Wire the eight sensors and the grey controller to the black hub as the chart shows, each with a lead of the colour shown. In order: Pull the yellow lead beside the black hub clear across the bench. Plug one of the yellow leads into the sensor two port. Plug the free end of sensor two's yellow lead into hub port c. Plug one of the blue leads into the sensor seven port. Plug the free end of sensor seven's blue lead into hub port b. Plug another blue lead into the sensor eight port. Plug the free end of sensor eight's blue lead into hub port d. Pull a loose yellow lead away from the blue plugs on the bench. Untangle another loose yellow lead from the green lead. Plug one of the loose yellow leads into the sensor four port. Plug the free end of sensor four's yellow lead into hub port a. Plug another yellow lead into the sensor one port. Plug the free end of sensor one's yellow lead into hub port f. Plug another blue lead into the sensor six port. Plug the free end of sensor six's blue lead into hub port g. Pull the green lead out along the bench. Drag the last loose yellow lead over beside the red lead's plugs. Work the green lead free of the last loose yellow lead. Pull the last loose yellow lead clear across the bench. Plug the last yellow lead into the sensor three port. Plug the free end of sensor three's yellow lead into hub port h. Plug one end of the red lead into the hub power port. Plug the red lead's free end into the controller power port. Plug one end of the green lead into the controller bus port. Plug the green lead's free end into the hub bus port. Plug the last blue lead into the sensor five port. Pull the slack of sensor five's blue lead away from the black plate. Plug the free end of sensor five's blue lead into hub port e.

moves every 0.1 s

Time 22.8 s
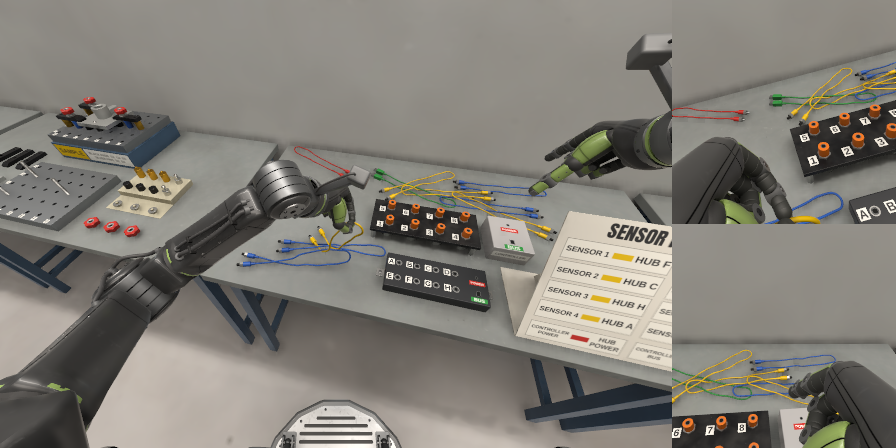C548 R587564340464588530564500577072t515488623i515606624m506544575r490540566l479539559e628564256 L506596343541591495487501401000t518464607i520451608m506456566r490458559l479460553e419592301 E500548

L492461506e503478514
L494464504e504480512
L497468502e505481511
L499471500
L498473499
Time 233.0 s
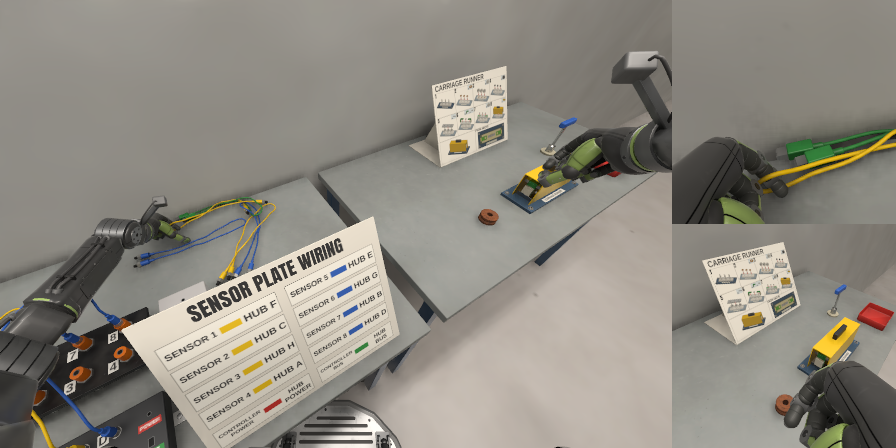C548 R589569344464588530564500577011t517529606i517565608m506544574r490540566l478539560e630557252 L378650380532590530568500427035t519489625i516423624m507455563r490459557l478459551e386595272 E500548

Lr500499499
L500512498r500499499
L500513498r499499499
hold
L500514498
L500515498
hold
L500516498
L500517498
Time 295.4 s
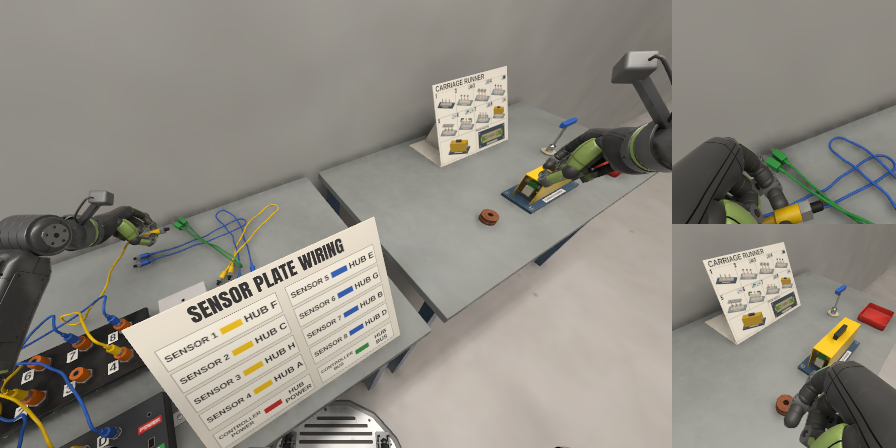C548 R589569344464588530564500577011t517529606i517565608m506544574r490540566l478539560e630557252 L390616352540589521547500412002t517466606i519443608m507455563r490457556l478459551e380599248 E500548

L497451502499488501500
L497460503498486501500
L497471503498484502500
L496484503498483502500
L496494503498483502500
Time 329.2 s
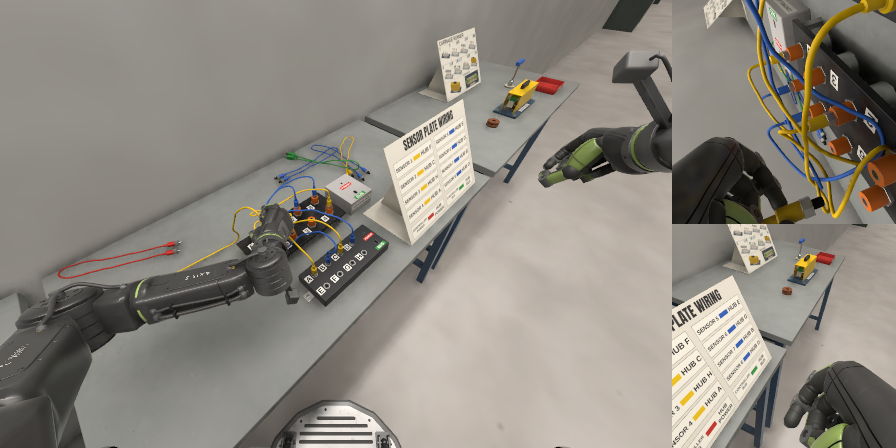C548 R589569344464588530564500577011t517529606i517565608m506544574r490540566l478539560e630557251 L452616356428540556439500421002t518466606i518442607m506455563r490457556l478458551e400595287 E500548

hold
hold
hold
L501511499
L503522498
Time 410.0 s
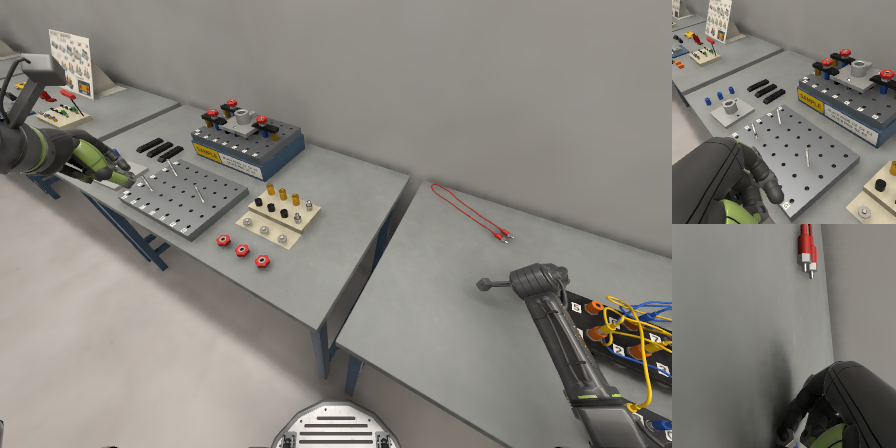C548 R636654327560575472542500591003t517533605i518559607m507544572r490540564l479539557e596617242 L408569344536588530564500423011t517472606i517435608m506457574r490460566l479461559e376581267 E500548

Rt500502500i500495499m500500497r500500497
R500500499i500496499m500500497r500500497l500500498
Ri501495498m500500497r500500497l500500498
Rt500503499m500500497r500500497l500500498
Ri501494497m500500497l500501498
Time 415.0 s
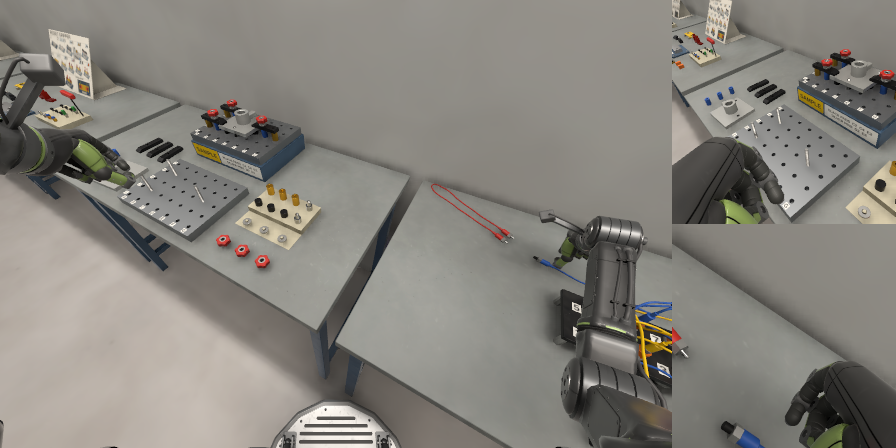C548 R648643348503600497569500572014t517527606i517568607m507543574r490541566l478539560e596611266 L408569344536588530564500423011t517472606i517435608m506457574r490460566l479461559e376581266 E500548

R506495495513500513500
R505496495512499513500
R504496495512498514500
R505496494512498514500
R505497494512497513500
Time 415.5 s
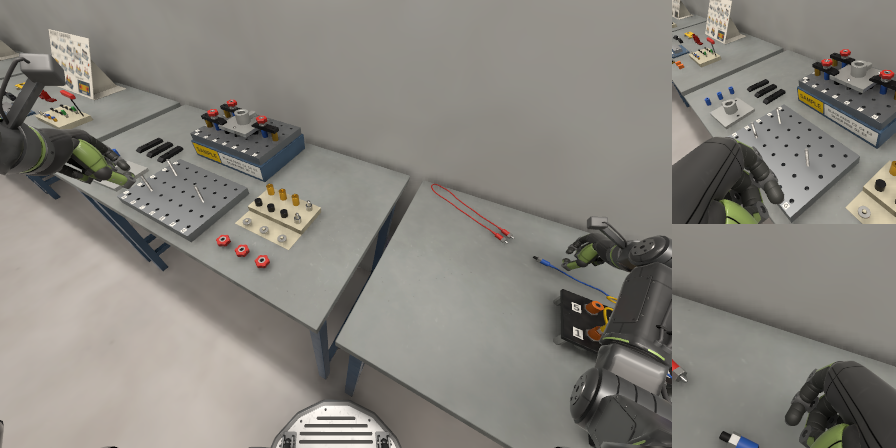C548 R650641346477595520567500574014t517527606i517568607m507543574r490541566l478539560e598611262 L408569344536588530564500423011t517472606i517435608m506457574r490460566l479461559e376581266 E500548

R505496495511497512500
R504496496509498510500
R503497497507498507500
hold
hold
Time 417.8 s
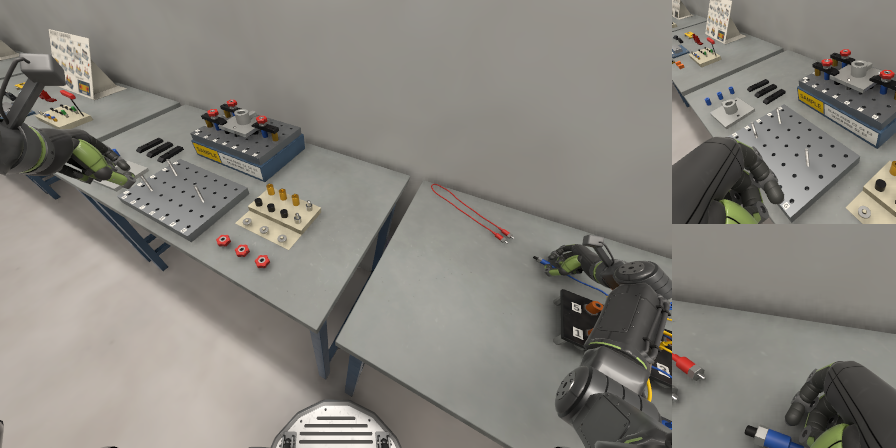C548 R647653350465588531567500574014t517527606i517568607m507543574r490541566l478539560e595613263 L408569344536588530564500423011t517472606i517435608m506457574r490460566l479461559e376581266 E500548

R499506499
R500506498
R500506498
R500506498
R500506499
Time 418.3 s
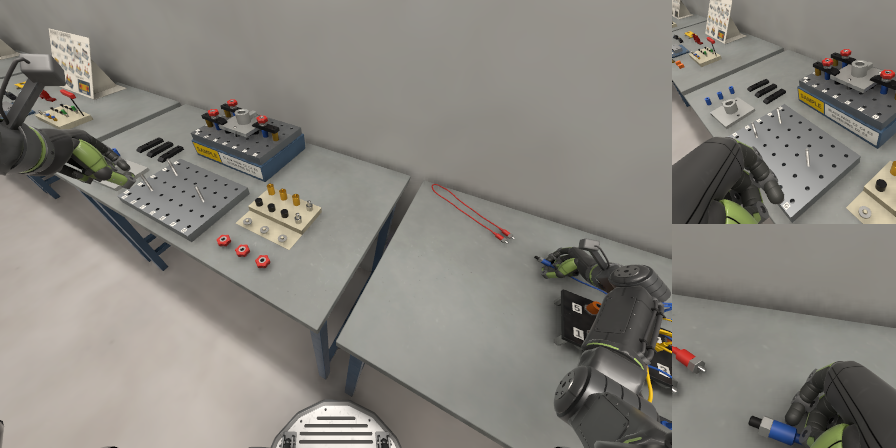C548 R647656350466588532567500574014t517527606i517568607m507543574r490541566l478539560e595613263 L408569344536588530564500423011t517472606i517435608m506457574r490460566l479461559e376581266 E500548

R501500499
R501499498m499501501
hold
hold
hold
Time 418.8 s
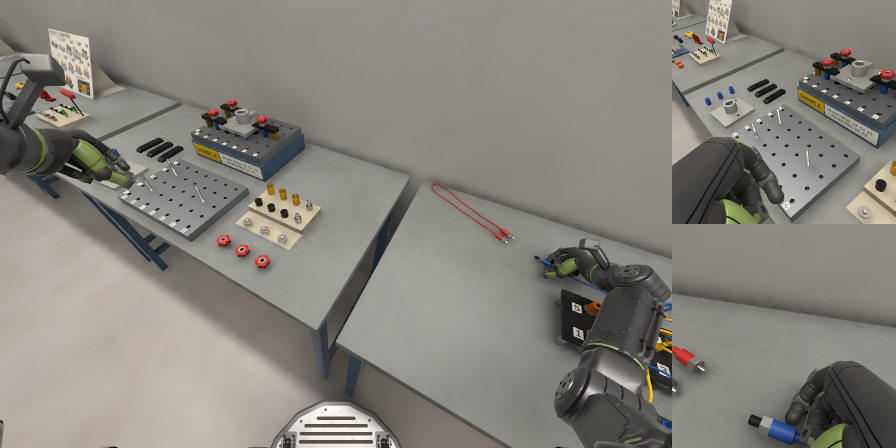C548 R647656350465588531567500574014t517527606i517568607m506544574r490541566l478539560e595613263 L408569344536588530564500423011t517472606i517435608m506457574r490460566l479461559e376581266 E500548

Ri500499500
hold
Rt500505500i500495500
hold
Ri500495500
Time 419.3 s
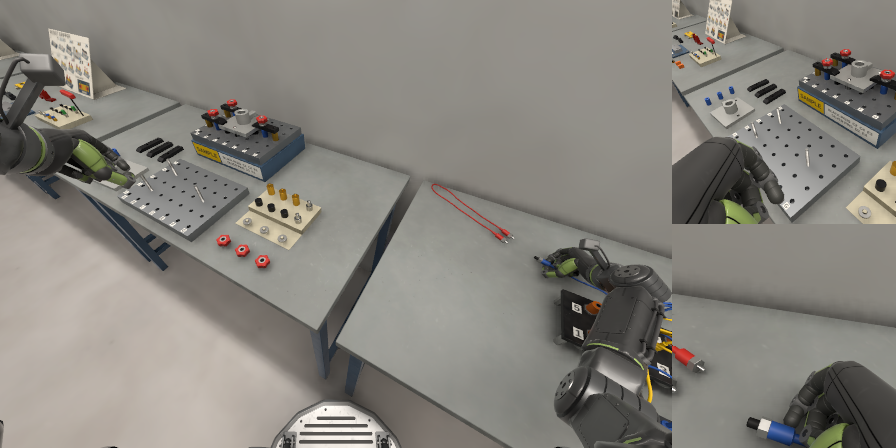C548 R647656350465588531567500574008t517531606i518564608m506544574r490541566l478539560e595613263 L408569344536588530564500423011t517472606i517435608m506457574r490460566l479461559e376581266 E500548

Ri500495500
Rt500501500i501495500
R501500499t500502500i501495500
Rt500503500i501495500
Rt500502500i500500499
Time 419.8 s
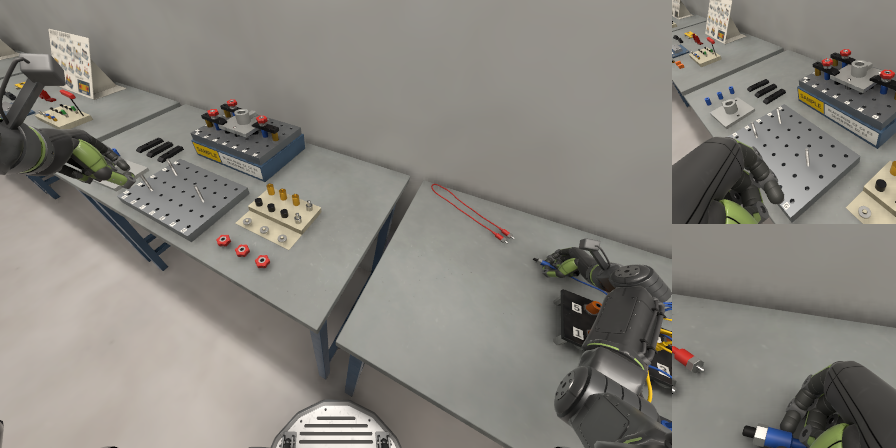C548 R647656350465588531567500574003t517533607i519559609m506544574r490541566l478539560e595613263 L408569344536588530564500423011t517472606i517435608m506457574r490460566l479461559e376581266 E500548

Rt500500499i500498498m500500499
Rt501503498i501495497m501500497r500500498l501500498
Rt501504497i501493497r500500497
R500500499t501506498m500500497l501500497
R500500499t500503499i500496499m500500497r500500497
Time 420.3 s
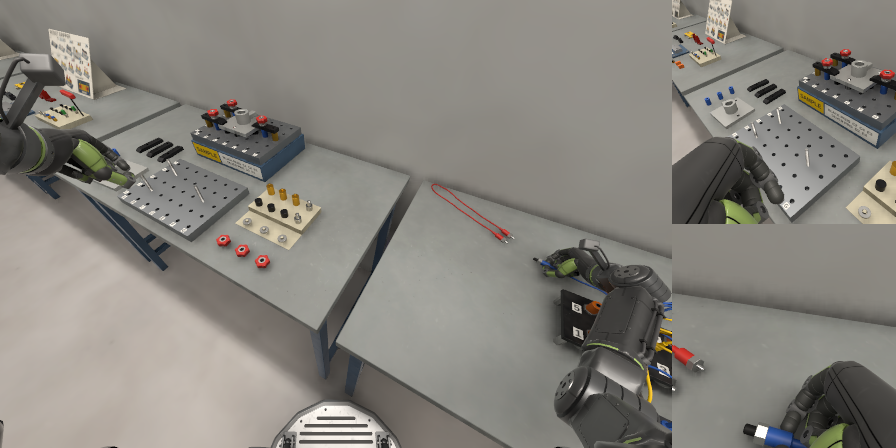C548 R647656350465588531567500574002t518534606i519558607m506544571r490540563l479539557e595613263 L408569344536588530564500423011t517472606i517435608m506457574r490460566l479461559e376581266 E500548

Rt500501500i500497500m500500497r500500497l500500497
R501501499m500500497
Rt500502499i501496499m500500497r499501498l500501498
Rt500503498i501496498m500500497r499501498
Rt500504498i501495497m500500497r500501498l500501498
R500500499r500501498
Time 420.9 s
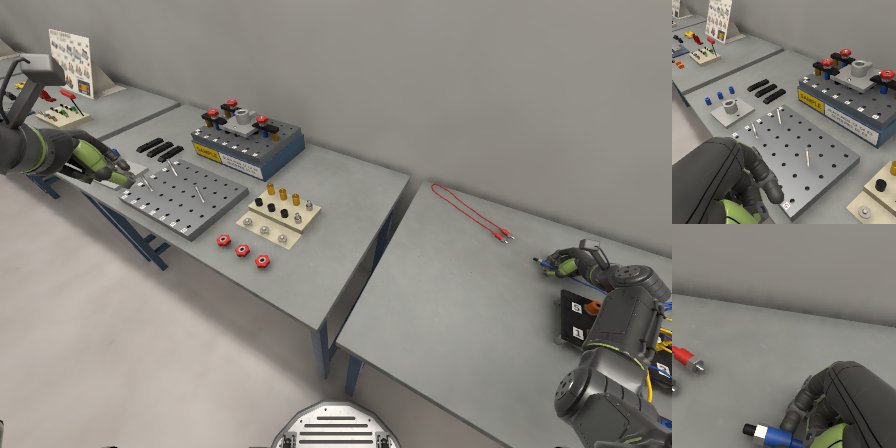C548 R647656350466588532568500574002t518534606i519558608m507544565r490541559l479540554e595613263 L408569344536588530564500423011t517472606i517435608m506457574r490460566l479461559e376581266 E500548

R500500499t500505498i501494497m500501498r500501498l500501498
Rt500504498i501495498
Ri501496498r500501498
Ri501495498m500500499l500501499
R501498499t500506497i501493496r500501500
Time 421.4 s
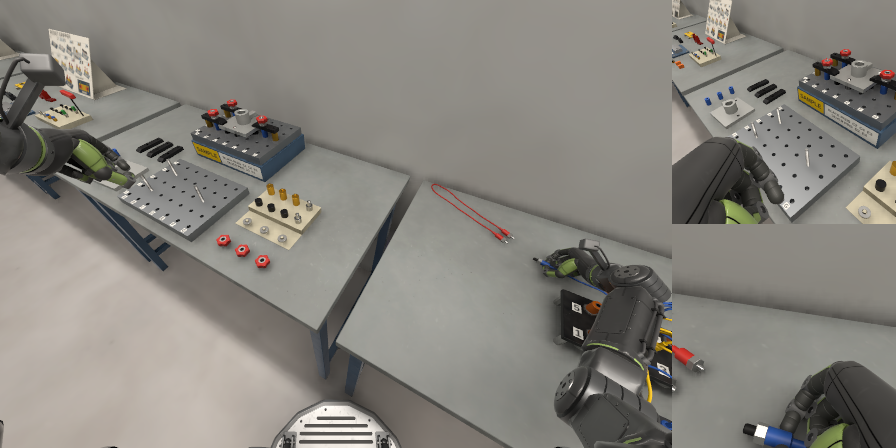C548 R647656350465588531567500574003t518534606i519558608m507545563r490543556l478541551e595613263 L408569344536588530564500423011t517472606i517435608m506457574r490460566l479461559e376581266 E500548

R501486499t501511494i502488493m500500501
R501471499t501510495i502490494m500500501
R500457499501499500500t500506497i500494497m500500499r500500499
R499449500501499499500i500493497m500500499
R499447501501498498500t501508496i501492496
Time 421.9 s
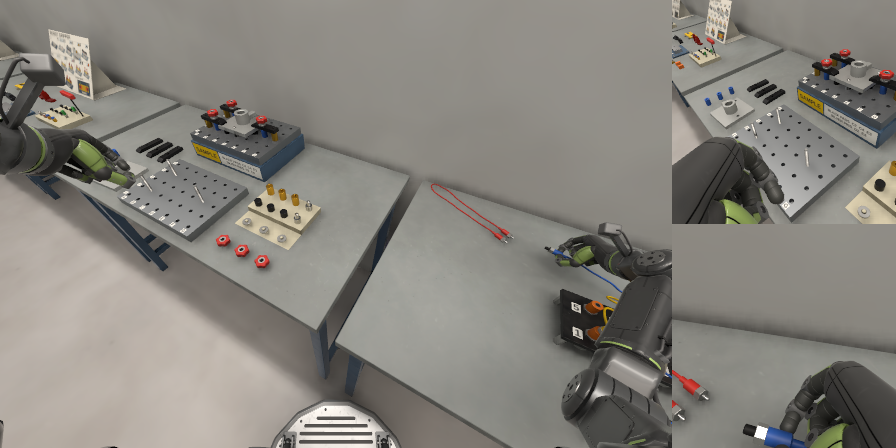C548 R646640350466588532567499574002t518534606i519557608m507545563r490543556l478542551e596612262 L408569344536588530564500423011t517472606i517435608m506457574r490460566l479461559e375581267 E500548

R499447502501497498500t501510495i502490495
R499447502501497497500t501511494i501489494
R499447502501497496500t502513493i501488493
R499448503501496495500t502515492i502487492
R499449504502494494500i503487492
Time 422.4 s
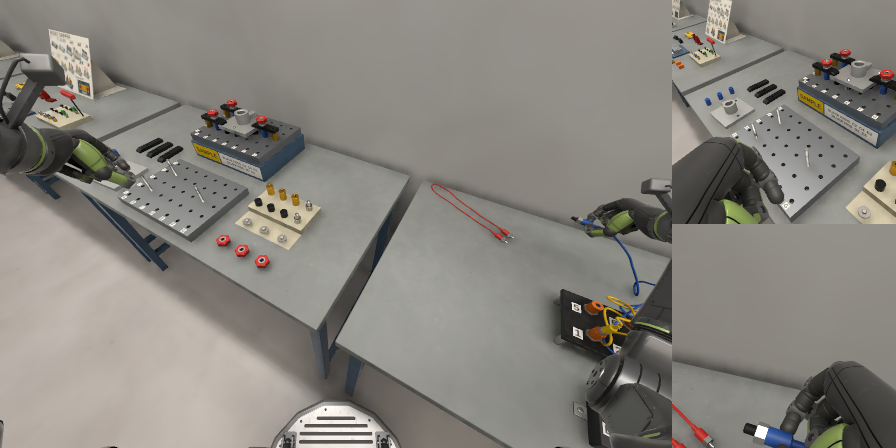C548 R646611352471590532563493578002t518534606i519557607m507545563r490543556l478542551e603605266 L408569344536588530564500423011t517472606i517435608m506457574r490460566l479461559e375581267 E500548

R498457506503493492500t501510495i501490495
R498469509503491490500t501506497i500494497
R497483510504489488500
R497493511505489487500
R497498511505489487500
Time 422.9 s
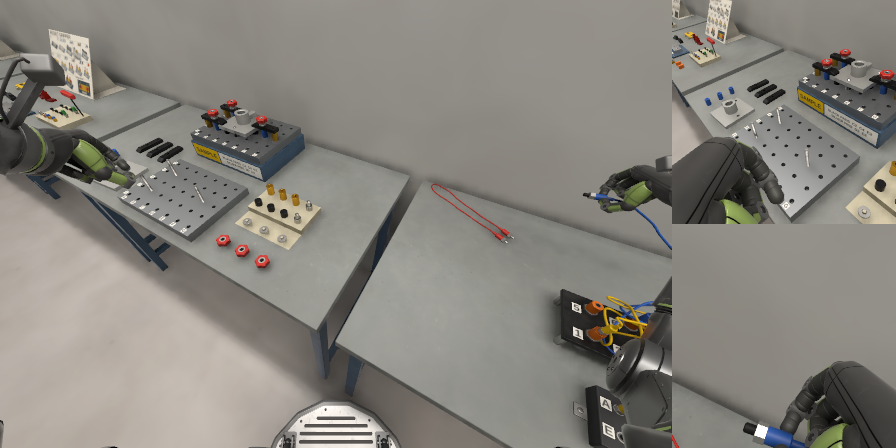C548 R646597357483593533545477586002t518534606i518557608m507545563r490543556l478542551e607599269 L408569344536588530564500423011t517472606i517435608m506457574r490460566l479461559e376581266 E500548

R497499511504490487500
R497499508504492489500
R498499506503494492500
hold
R500498500501499499500
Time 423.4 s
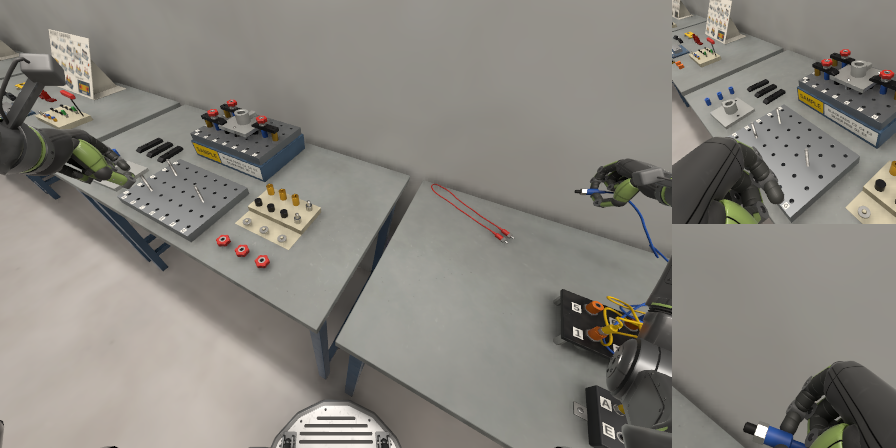C548 R645598362495593536528467590002t518534606i518557608m507545563r490543556l478542551e607599269 L408569344536588530564500423011t517472606i517435608m506457574r490460566l479461559e376581266 E500548

hold
hold
hold
B499499500
B493497500
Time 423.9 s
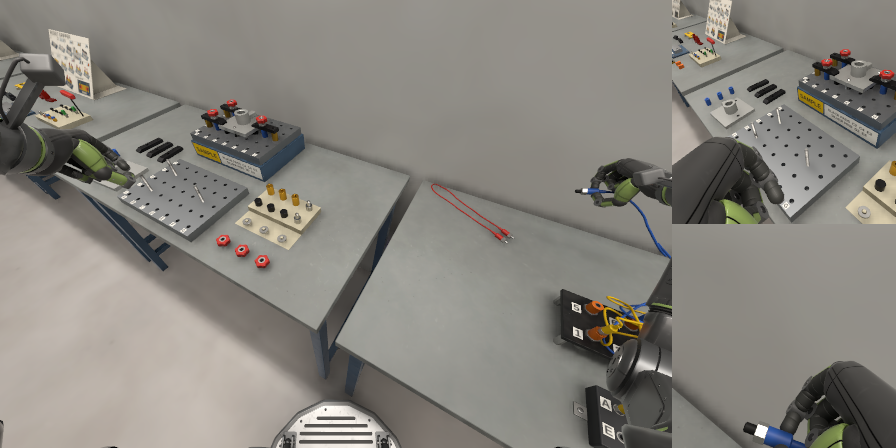C548 R646597362495593537528466590002t518534606i518557608m507545563r490543556l478542551e607599269 L408569344536588530564500423011t517472606i517435608m506457574r490460566l479461559e376581266 E500548

B483492500
B473487500
B463483500
R503499495 B455479499
B449476499
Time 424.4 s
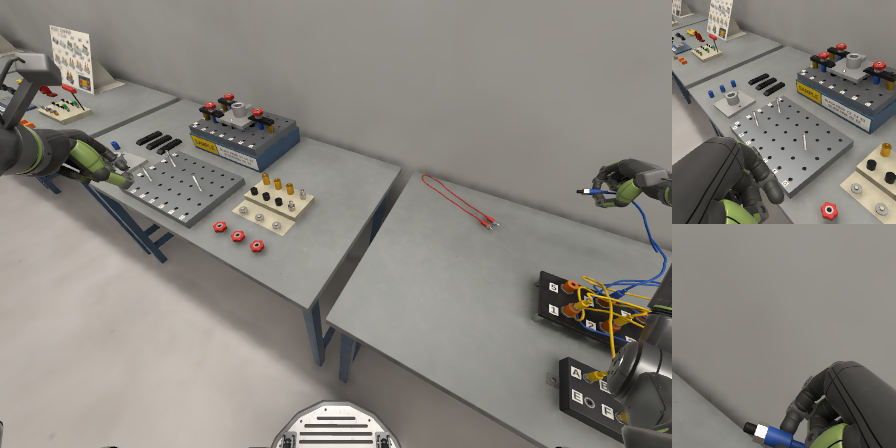C548 R646597361495593537528466590002t518534606i518557608m507545563r490543556l478542551e608599267 L408569343536588530564500423011t517472606i517435608m506457574r490460566l479461559e376581265 E500548

B444474500
B441473500
B441473499
B442473499
B446474499
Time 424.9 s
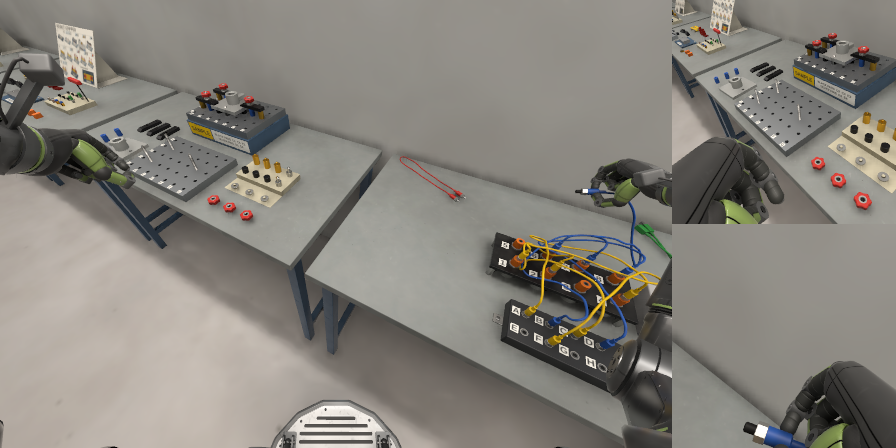C548 R645597362495593537528466590002t518534606i518557608m507545563r490543556l478542551e607599269 L408568344536588530564500423011t517472606i517435608m506457574r490460566l479461559e375581267 E500548

B451477499
B457480500
B465484500
B475489500
B485493499
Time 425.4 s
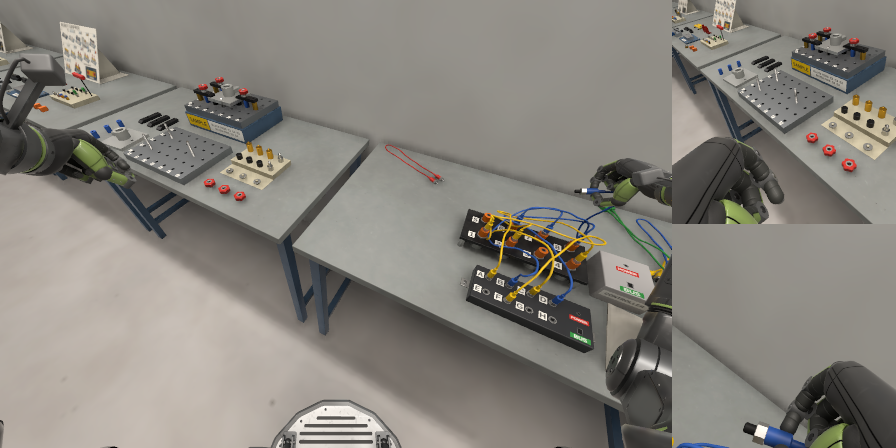C548 R645597362494593537528466590002t518534606i518557608m507545563r490543556l478542551e606599270 L408568345536588530564501423011t517472606i517435608m506457574r490460566l479461559e375581268 E500548

hold
hold
hold
hold
hold
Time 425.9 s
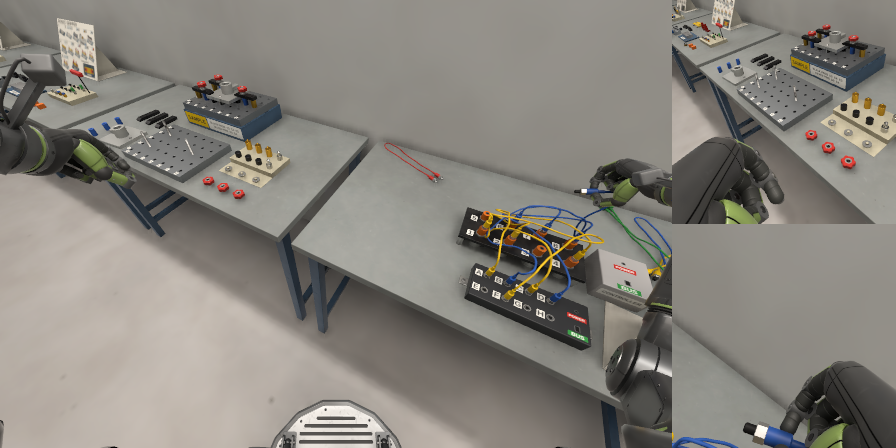C548 R645598362495593536528466590002t518534606i518557608m507545563r490543556l478542551e607599268 L408569344536588530564500423011t517472606i517435608m506457574r490460566l479461559e376581266 E500548

hold
hold
hold
hold
hold
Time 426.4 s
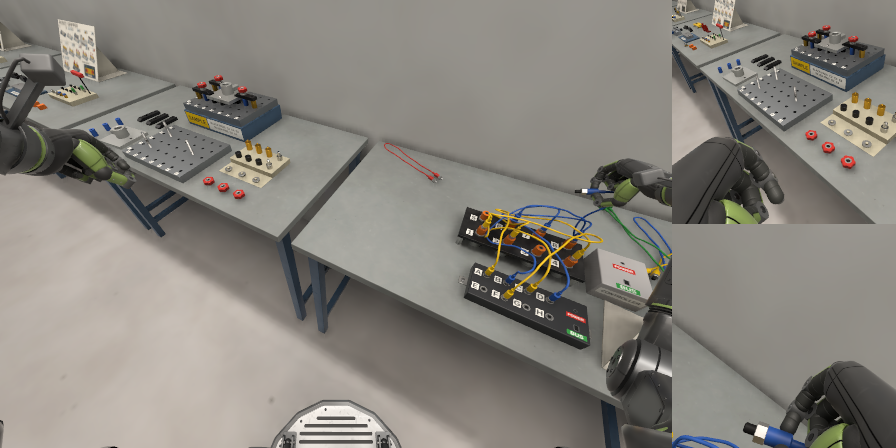C548 R645598362495593537528466590002t518534606i518557608m507545563r490543556l478542551e607599269 L408569344536588530564500423011t517472606i517435608m506457574r490460566l479461559e375581266 E500548

R497498510501497496500
R495498523503494492500
R493499533504491489500
R492499539504490487500t500508496i501493496
R492498541504489487500t500509495i502491495
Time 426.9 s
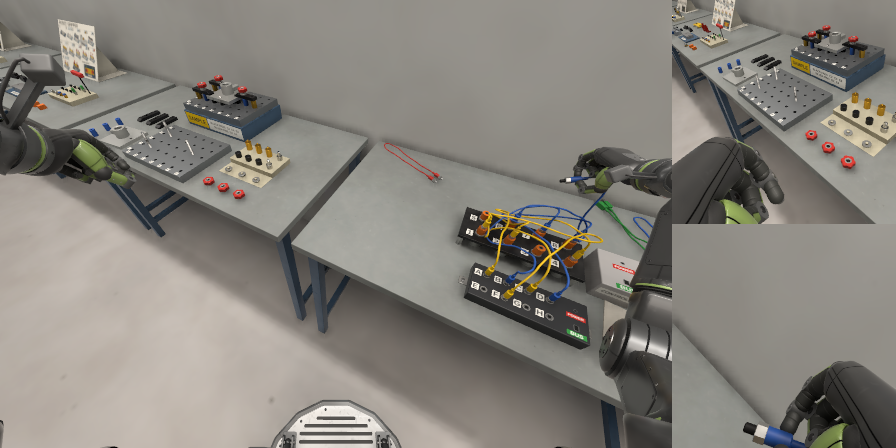C548 R643598376504591540511460591002t518534606i518557608m507545563r490543556l478542551e606594276 L408569344536588530564500423011t517472606i517435608m506457574r490460566l479461559e375581266 E500548

R492498540505489487500t500511494i502490494
R492498536505489486500t501512493i502488493
R491499530505489486500t502514492i503487493
R490500515505489486500i501486492
R488502500505489486500t503515491i499487492
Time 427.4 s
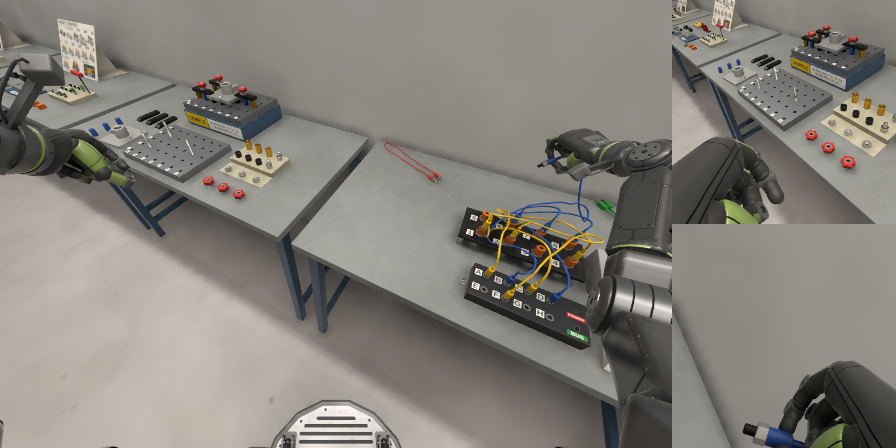C548 R639598393517586549480454587002t518534606i518557607m507545563r490543556l478542551e602587287 L408569344536588530564500423011t517472606i517435608m506457574r490460566l479461559e376581266 E500548

R487505484505489486500t502513493i503489494
R487506472505489487500t501508495i502493496
R486507463504488487500t500507496i499494496
R485507459504488487500t501508495i496492495
R485508458504489487500t502510495i500490495e503524458
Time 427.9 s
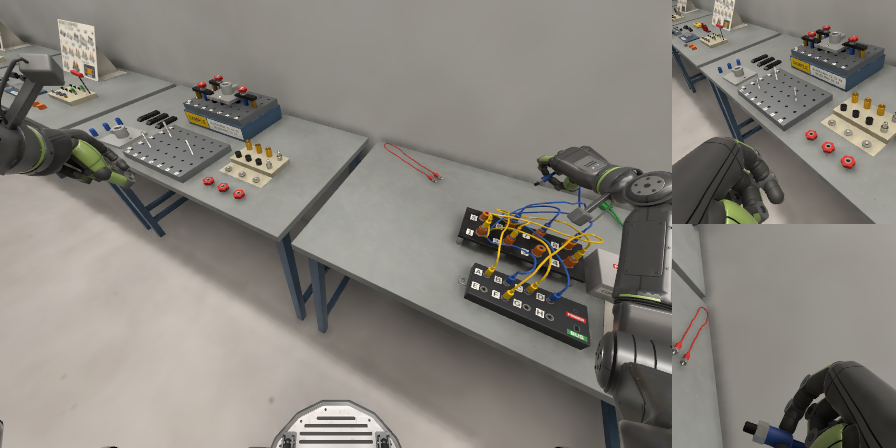C548 R632601379526575560451456576002t518534606i519557608m507545563r490543556l478542551e605601270 L408569344536588530564500423011t517472606i517435608m506457574r490460566l479461559e375581266 E500548

R486508457504489487500t502511494i502489494e501521459
R486508457504488487500t502513493i502488493
R486508457504488487500t501514492i501486492
R486508458504488487500
R486508458503489487500t502516491i502485491
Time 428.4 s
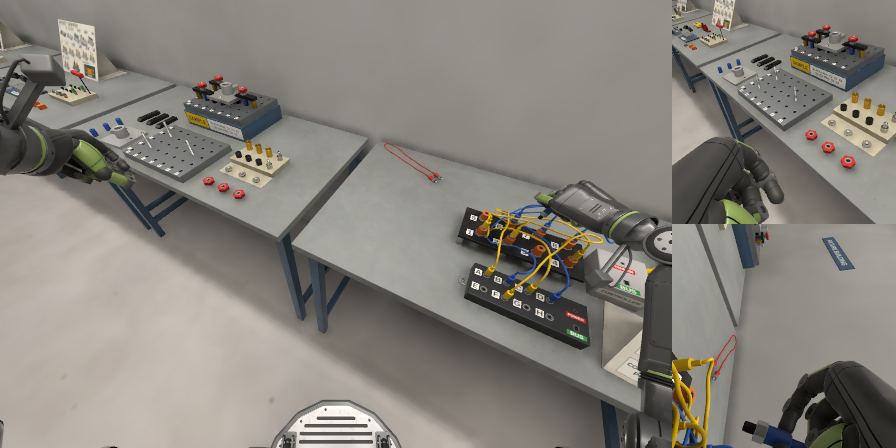C548 R624605357530562572426467559002t519534606i521557608m507545563r490543556l478542551e605610246 L408569344536588530564500423011t517472606i517435608m506457574r490460566l479461559e376581266 E500548

R486508458503489487500
R487507458504488487500
R487507458504488487500
R487508457504489487500e485508465
R487510457504489487500
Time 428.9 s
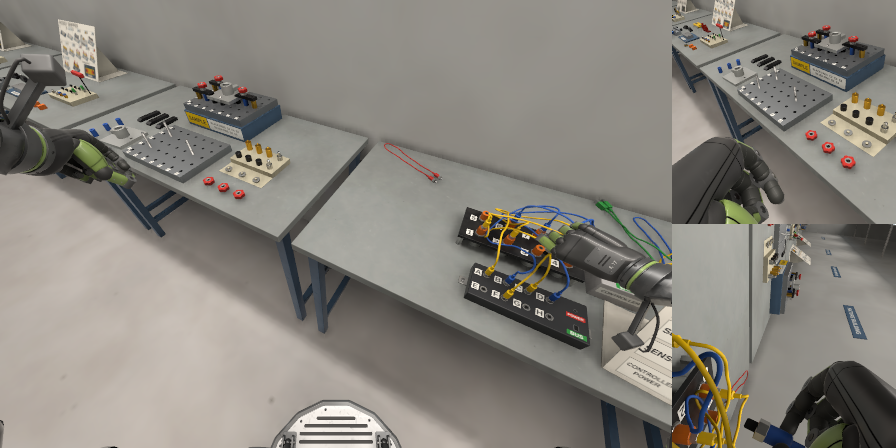C548 R617609335528549582410485540002t519534606i519557608m507545563r490543556l478542551e599614225 L408569344536588530564500423011t517472606i517435608m506457574r490460566l479461559e376581267 E500548

R487515459504489487500
R490525466503491489500
R493534475502493492500
R496534486501496496500t501514493i503487493
R499527496t501509496i502491496
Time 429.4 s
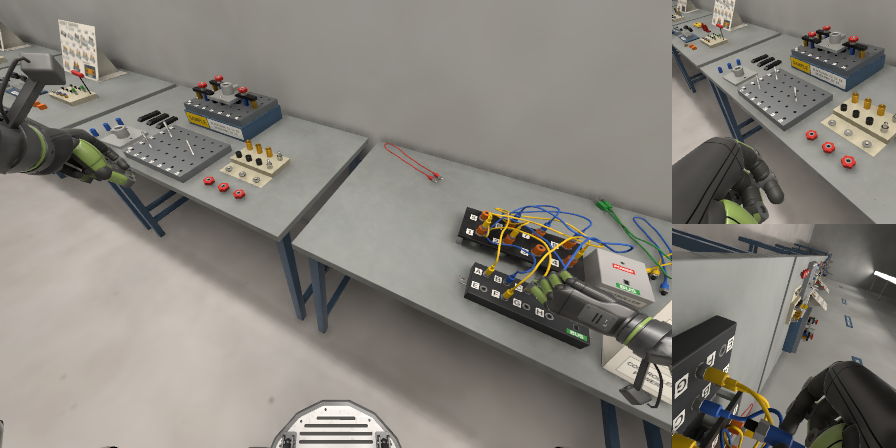C548 R612623320524540588403500526002t519534606i518557608m507545563r490543556l478542551e588618212 L408568344536588530564500423011t517472606i517435608m506457574r490460566l479461559e376581267 E500548

R500515500t500507497i501493497
hold
hold
hold
R504514499
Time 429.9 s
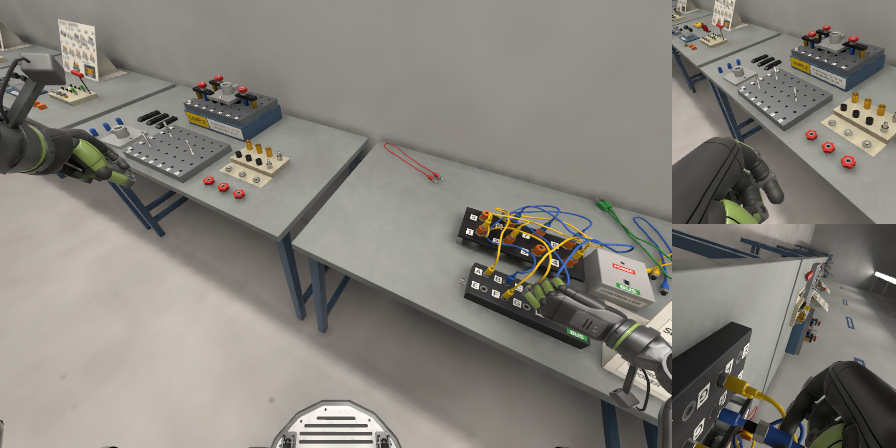C548 R612627320523541588403500526002t518534606i518557608m507545563r490543556l478542551e586618212 L408568344536588530564500423011t517472606i517435608m506457574r490460566l479461559e376581267 E500548

R507527499
R505524499
R502514500
R500506500
R500502499
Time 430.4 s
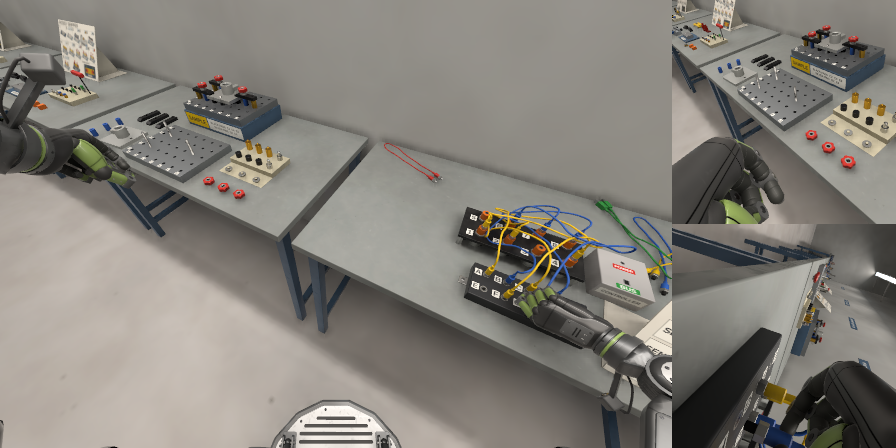C548 R613637319523541588403500525002t518534606i518557608m507545563r490543556l478542551e584620213 L408569344536588530564500423011t517472606i517435608m506457574r490460566l479461559e376581267 E500548

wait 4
R501499500
hold
hold
hold
R499500500
R498501500
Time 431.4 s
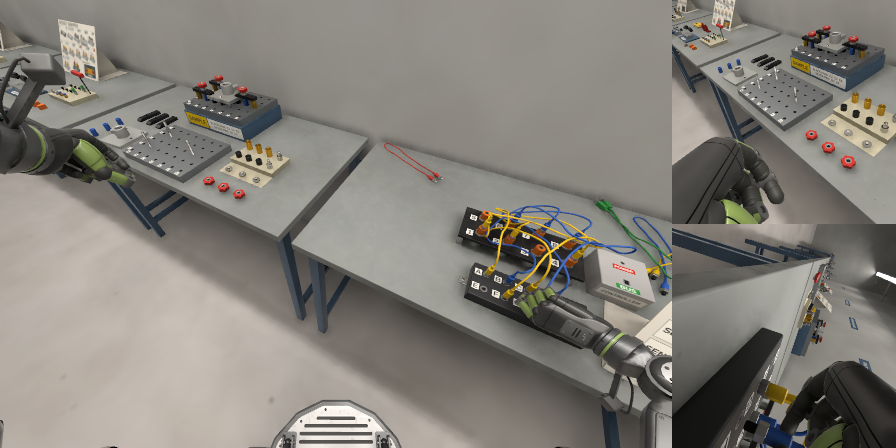C548 R614637319523541588403500526002t518534606i518557608m507545563r490543556l478542551e584620213 L408568344536588530564500423011t517472606i517435608m506457574r490460566l479461559e376581267 E500548

R499501500
hold
R500502500
R500503500
R500504500
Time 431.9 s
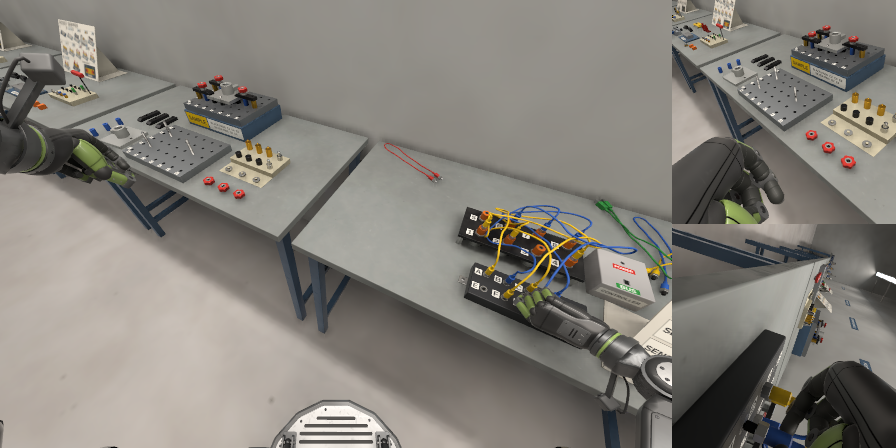C548 R613638319523541588403500525002t518534606i518557608m507545563r490543556l478542551e583620213 L408568344536588530564500423011t517472606i517435608m506457574r490460566l479461559e376581267 E500548

R500504499
R500503499
Rt501509496i502491495
Rt501511495i502490494
Rt502512494i503488493
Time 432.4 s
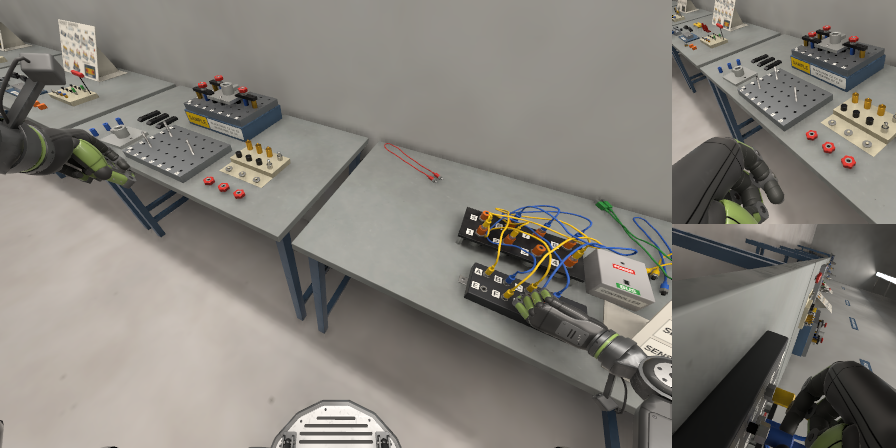C548 R613639320523541588403500526002t517534606i518557608m507545563r490543556l478542551e583621213 L408569344536588530564500423011t517472606i517435608m506457574r490460566l479461559e376581267 E500548

Rt502516491i503485490
R502502498t504522486i505479485
R502502496t504523485
R502502496i505478484
R501504498
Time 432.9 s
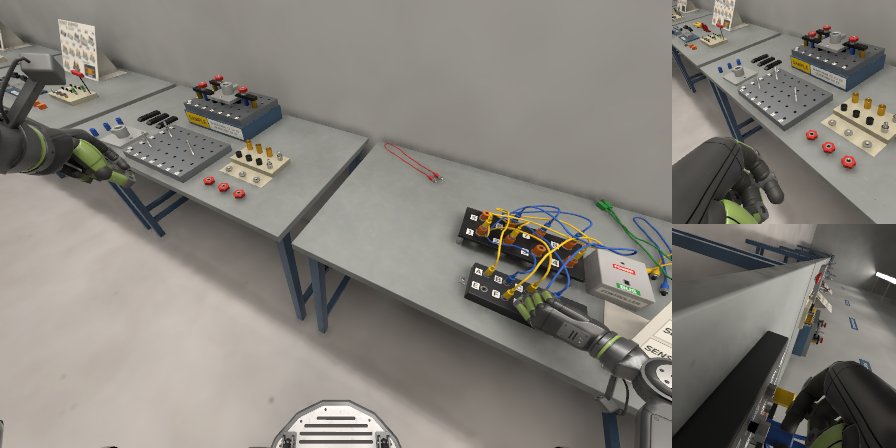C548 R614639319523541588403500525001t518535606i518557608m507545563r490543556l478542551e583620213 L408569344536588530564500423011t517472606i517435608m506457574r490460566l479461559e376581267 E500548

R501507498500500500500
R501509498
R501511498
R501512498
R502513498
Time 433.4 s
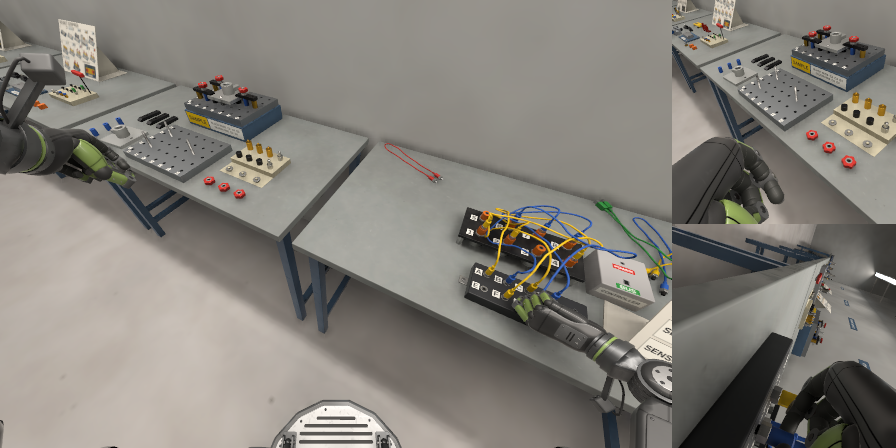C548 R614641319523540589403500525001t517535606i518557608m507545563r490543556l478542551e583621214 L408569344536588530564500423011t517472606i517435608m506457574r490460566l479461559e376581267 E500548

R502510499
hold
hold
R502506499t503517490i504482489
R502502499t501506497i501493497
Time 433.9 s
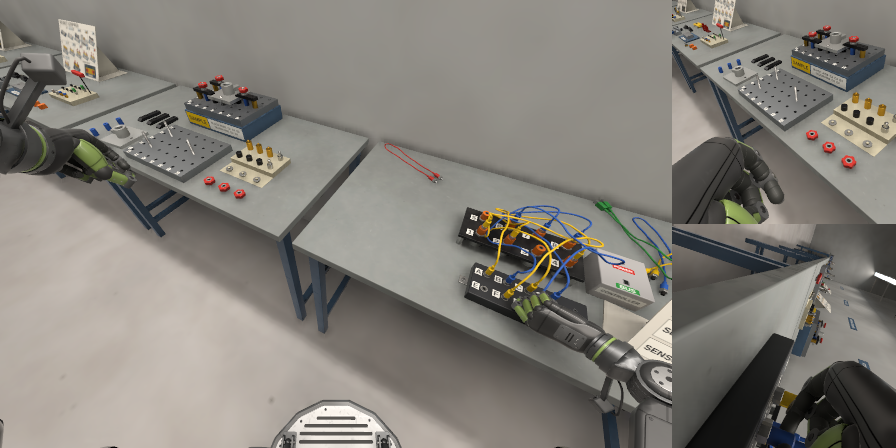C548 R614641319523540589403500525001t517535606i518557608m507545563r490543556l478542551e583621214 L409569344536588530564500423011t517472606i517435608m506457574r490460566l479461559e377581268 E500548

Rt500499500i500501500
R502502499t500496501i500503500
Rt500495501i500504500
Rt500492501i499507499m500499505r500498504l501498504
Rt501497500i499506499m500499506r500499504l500499503
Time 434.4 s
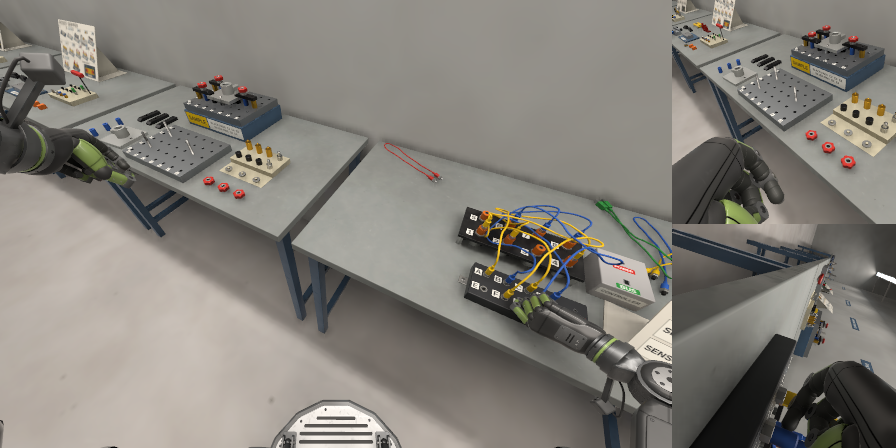C548 R614642318523541588403500526010t517529607i518563608m507545564r490542557l478541552e582621213 L408568344536588530564500423011t517472606i517435608m506457574r490460566l479461559e376581267 E500548

R500499500i500503499m500500506r500498507l501498505
R499497498m500500506l500500503
R497490489i500499500m500500505r500500503l500500503 Lt500497499i500503499m500500499r500500499l500500499
R495481479r500500502l500500502 Lt500500501i500501500m500500501r500500501l500500501
R494467477m500500502r500500502 Lt500500501m500500501r500500501l500500501
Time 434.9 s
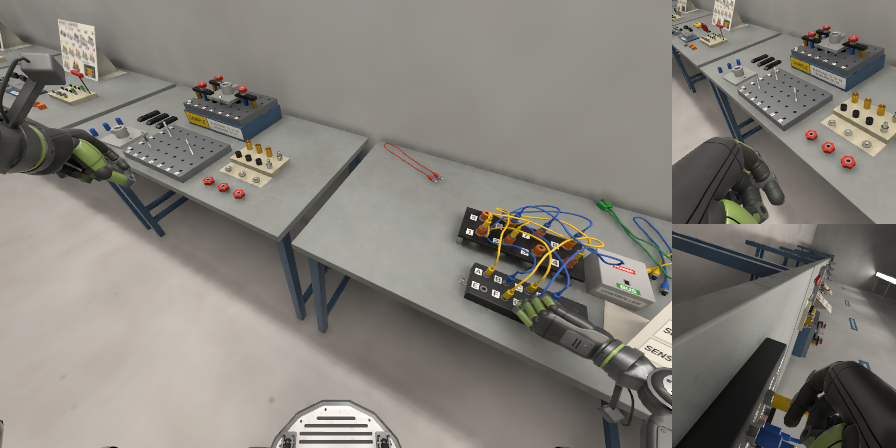C548 R612638314523541588403500526012t518529607i517566608m507544573r490541564l478540557e581620209 L408569344536588530564500423009t517470606i518436607m506457573r490460565l479461559e376581267 E500548

R495455480l500500501
R496449488499501502500r500500501l500500501
R497449495499503504500
R495454502498506508500l501499501
R494460507496509512500
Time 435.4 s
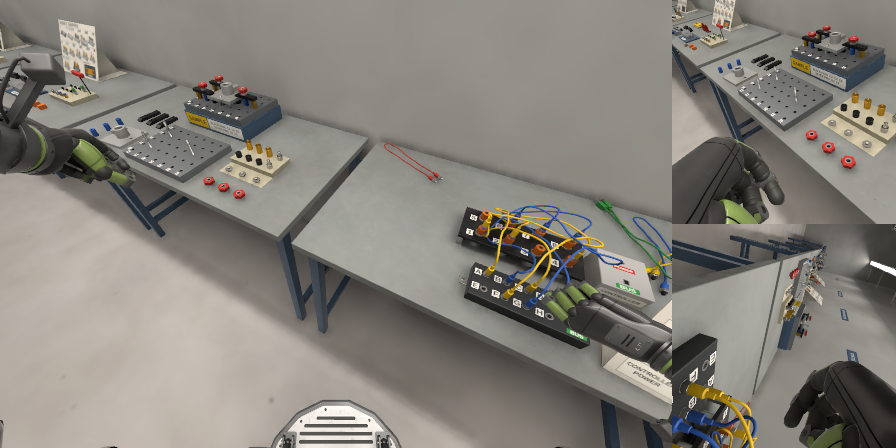C548 R610612309525544586405494531011t518529607i517566608m507544574r490540566l478540559e587614202 L408568344536588530564500423010t517471607i518436608m506457574r490460566l478461560e376581267 E500548

R494466510495511514500
R494472510496512514500
R493475510496512514500
R493475510495512515500
R494476510495511515500
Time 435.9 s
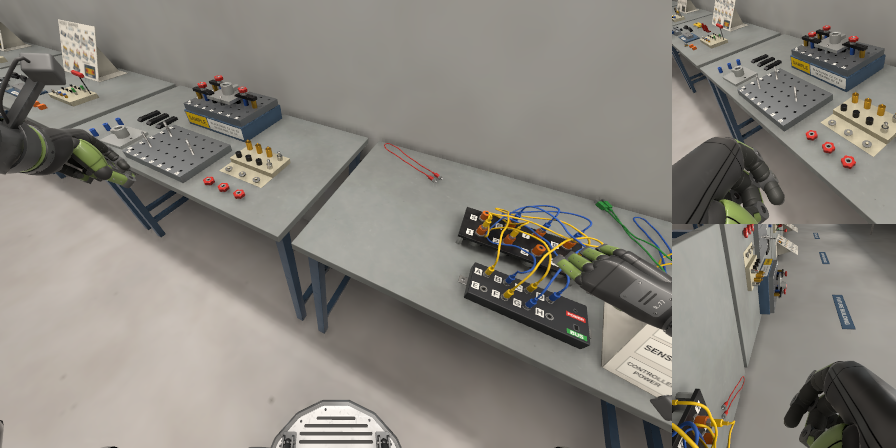C548 R606596314530559575418474552011t518529607i517566608m507544574r490540566l479539559e595611207 L408568344536588530564500423010t517471607i518436608m506457574r490460566l478461560e376581267 E500548

R494479510496511514500
R494481510496512514500
R494482510495512514500
R494484510495512514500
R494486510496512514500e511497523
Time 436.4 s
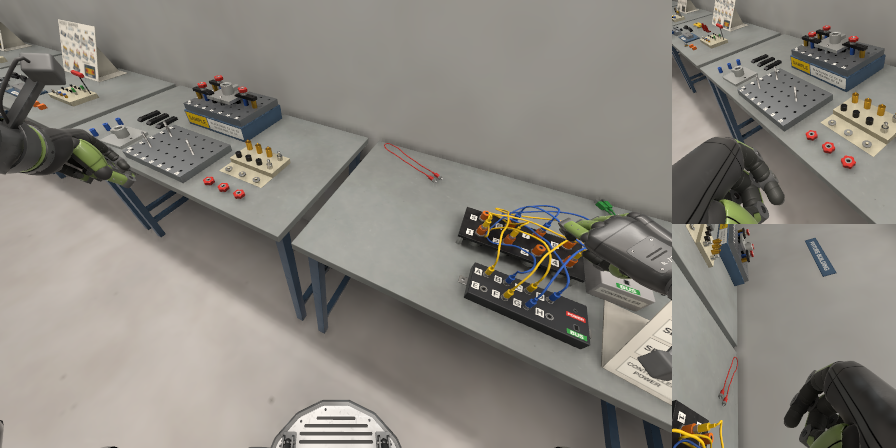C548 R603587320528572564441461570011t518529607i517566608m507544574r490540566l479539559e604608216 L408568344536588530564500423010t517471607i518436608m506457574r490460566l478461560e376581267 E500548

R494486510496511514500
R495486510495511514500
R495487510495512514500
R495487509496512514500
R495486509496512514500
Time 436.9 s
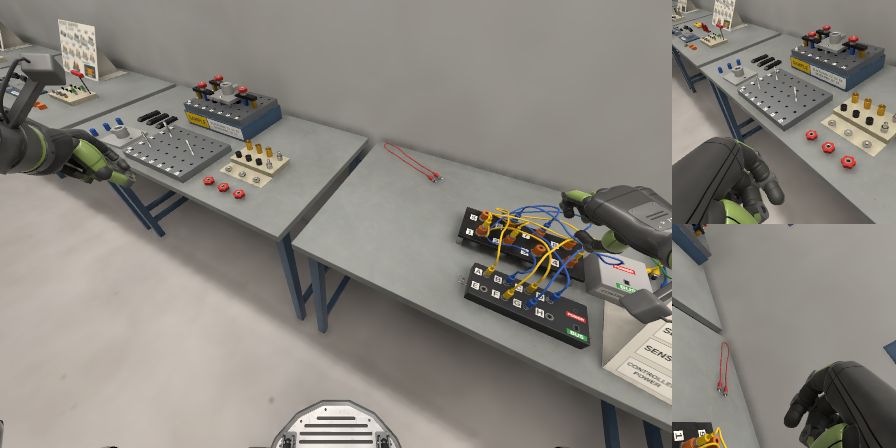C548 R600580325520583552470455584011t518529607i517566608m507544574r490540566l479539559e612604229 L408569344536588530564500423010t517471607i518436608m506457574r490460566l478461560e376581267 E500548

R495486509495512514500
R495487510495511514500
R495487510496511514500
R495487509496512514500
R495487509495512514500
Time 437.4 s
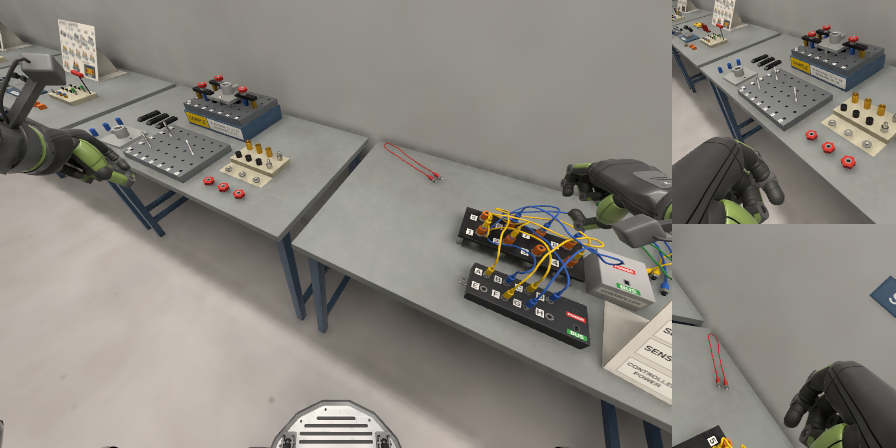C548 R596574330506591542501458591011t518529607i517566608m507544574r490540566l479539559e620593241 L408569344536588530564500423010t517471607i518436608m506457574r490460566l478461560e376581267 E500548

R495488509495512514500
R495489509496512514500
R495491509496511514500
R495493509496511514500e503485517
R495495508496512514500
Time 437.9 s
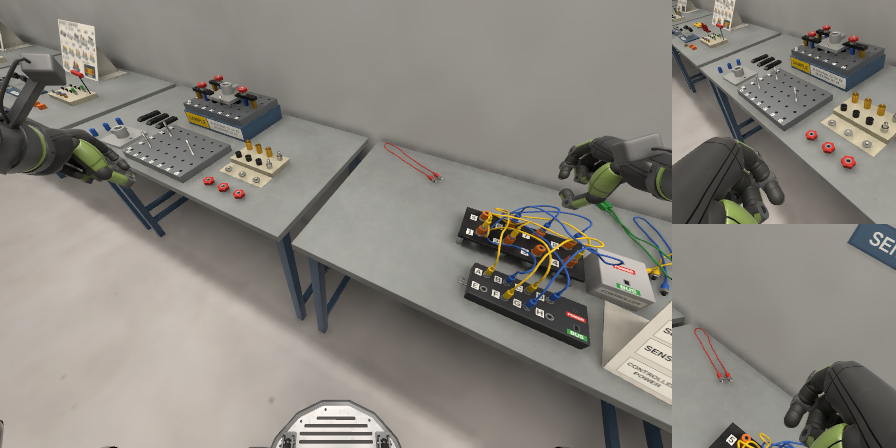C548 R593569336490593534531470590011t518529607i517566608m507544574r490540566l479539559e624582251 L408569344536588530564500423010t517471607i518436608m506457574r490460566l478461560e376581267 E500548

R495497509496512514500
R495498509496511514500
R496498508496511514500
R495499508495511513500
R495500508496511513500
